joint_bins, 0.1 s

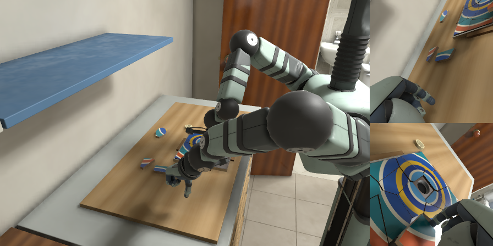R joints 126 -10 46 107 70 -35 103, 395 -110 60, 1 4 -100, -13 -99 -4, 30, tips 13 10 104, 12 67 105, 6 38 53, -9 35 47. L joints 135 40 29 121 16 5 -58, 479 149 90, 2 -3 -100, -77 64 -4, 28, tips 12 -11 104, 13 -67 105, 5 -37 62, -8 -34 55. Torso joints 720. Base. Camera 370 782 639, 13 -88 -46, -99 -15 0

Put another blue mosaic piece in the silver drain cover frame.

125 126 129 125 128 127 133 49 128 128 128 128 128 128 128 128 128 128 128 128 131 132 125 123 131 121 127 90 128 128 128 128 128 128 128 128 128 128 128 128 128 128 128 128
